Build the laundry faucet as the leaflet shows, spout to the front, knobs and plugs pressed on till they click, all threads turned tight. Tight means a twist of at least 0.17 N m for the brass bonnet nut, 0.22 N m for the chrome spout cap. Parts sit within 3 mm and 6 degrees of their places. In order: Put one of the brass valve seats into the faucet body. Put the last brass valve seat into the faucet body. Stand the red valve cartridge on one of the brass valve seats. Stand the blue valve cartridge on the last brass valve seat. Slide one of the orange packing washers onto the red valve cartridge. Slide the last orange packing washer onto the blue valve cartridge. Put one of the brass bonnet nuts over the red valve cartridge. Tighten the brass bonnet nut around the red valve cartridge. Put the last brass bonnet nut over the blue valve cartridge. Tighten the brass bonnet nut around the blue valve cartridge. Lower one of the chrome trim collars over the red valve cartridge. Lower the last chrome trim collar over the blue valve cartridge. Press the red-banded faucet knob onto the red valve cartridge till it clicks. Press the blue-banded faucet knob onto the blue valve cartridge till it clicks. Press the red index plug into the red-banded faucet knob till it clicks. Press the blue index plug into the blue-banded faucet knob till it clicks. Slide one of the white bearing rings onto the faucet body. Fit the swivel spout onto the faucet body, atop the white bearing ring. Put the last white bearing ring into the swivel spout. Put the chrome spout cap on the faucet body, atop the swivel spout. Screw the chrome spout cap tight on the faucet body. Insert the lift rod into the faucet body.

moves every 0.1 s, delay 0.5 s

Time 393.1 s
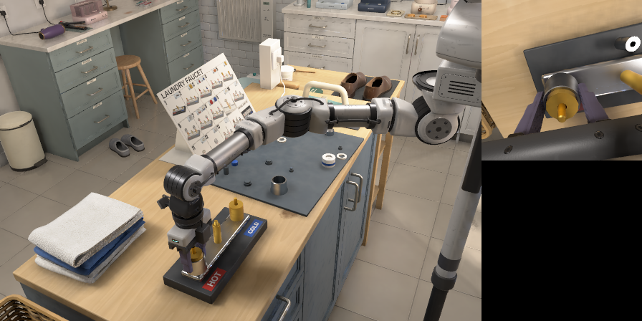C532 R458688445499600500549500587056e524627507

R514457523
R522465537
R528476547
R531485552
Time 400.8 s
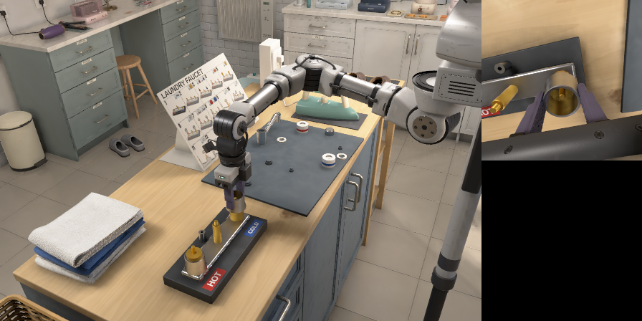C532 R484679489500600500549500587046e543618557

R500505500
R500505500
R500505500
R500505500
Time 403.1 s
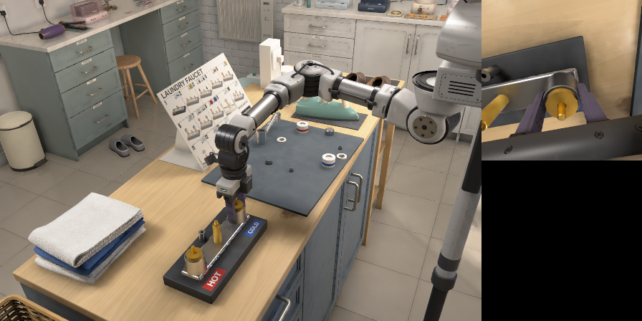C532 R484688489500600500549500587048e542623557

R505457512e509482508
R511460527
R519475546
R524490559
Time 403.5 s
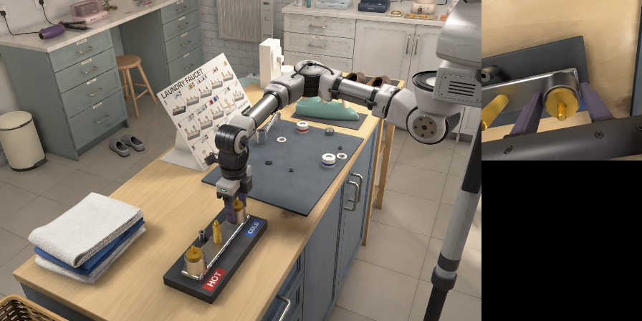C532 R484688489500600500549500587056e542622557

R526497562
R526501562
R526502561e550506535
R526504562e551509531
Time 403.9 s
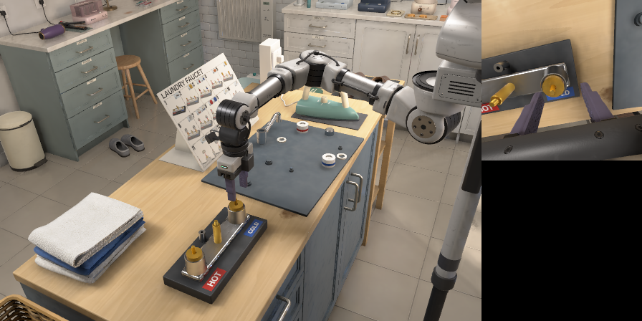C532 R487672495499600500549500587056e547615562

R526505562
R526506562
R526507561500500499500
R526508561
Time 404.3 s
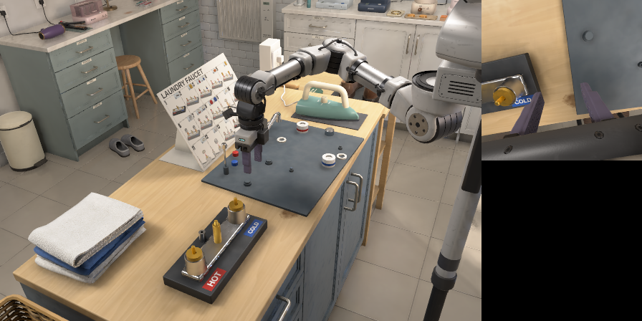C532 R499669520499600500549500587056e567614579

R525508561
R525509561
R525511561e539512504
R525512561
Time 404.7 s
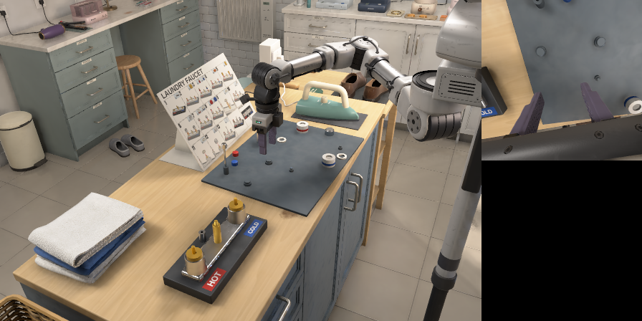C532 R512671547499600500549500587056e591617590

R525512560
R525514560
R525516560
R524517558
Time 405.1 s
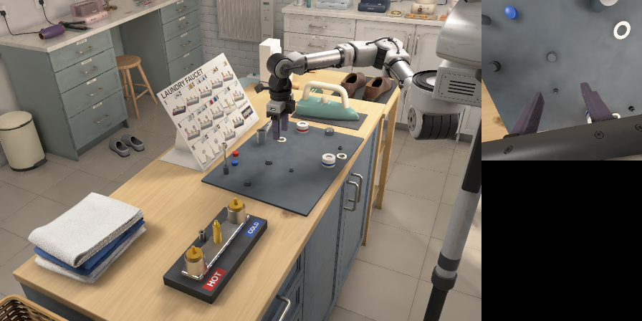C532 R524675573500600500549500587056e611621593

R523519553
R518520542
R512517529
R506514516500500500500
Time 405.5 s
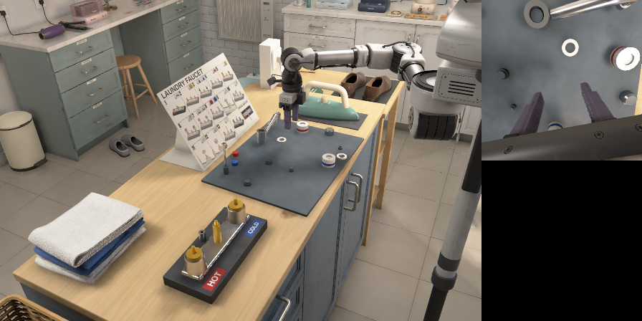C532 R536681599500600500549500587056e626625593

R502509507
R500505502
hold
hold
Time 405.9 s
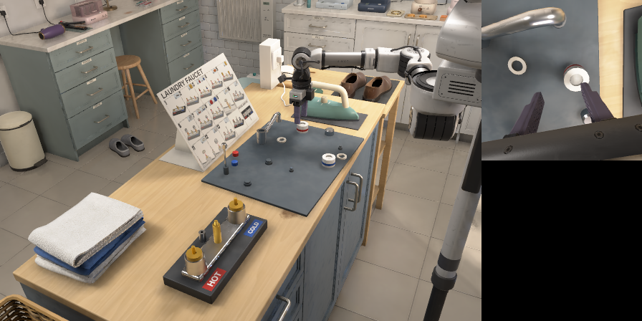C532 R547689622500600500549500587056e632630592

hold
R501507500
R501515500
R501518500
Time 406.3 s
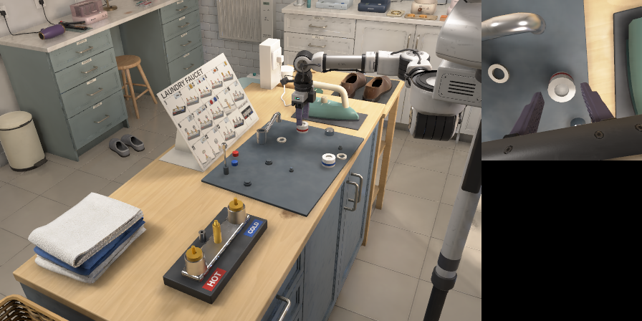C532 R549693626500600500549500587056e632632592

R500515499
R500509500
R500503500
hold
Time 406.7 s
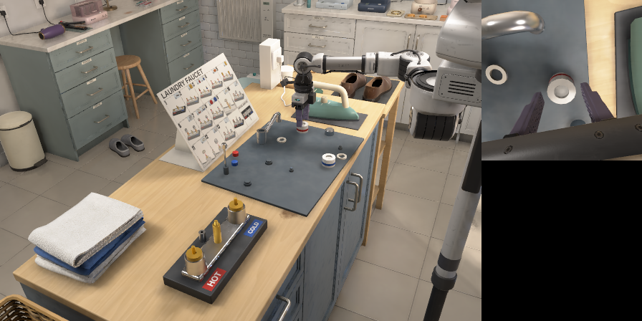C532 R550695626500600500549500587056e632632592

hold
R500500500500500500460
R500500500500500500460
R500500500500500500460
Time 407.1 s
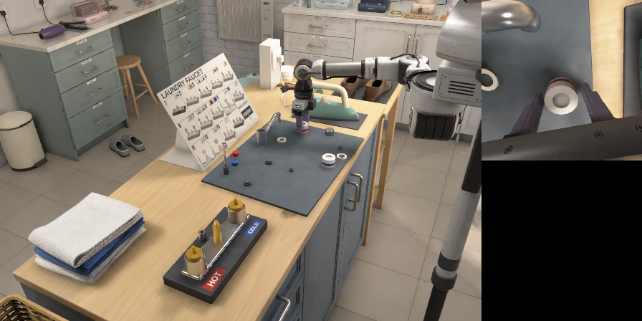C532 R550701626500600500549500587056e632635592

R500500500500500500460
R500500500500500500460
R500500500500500500490
R500498499500500500490
R498489496500500500490e500499500
R495480490
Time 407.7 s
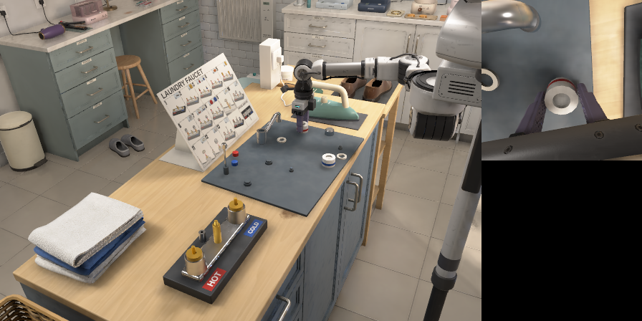C532 R550701626500600500549500587043e632635592

R488474474
R482472458
R477475448500500500500
R475478445
R474481443
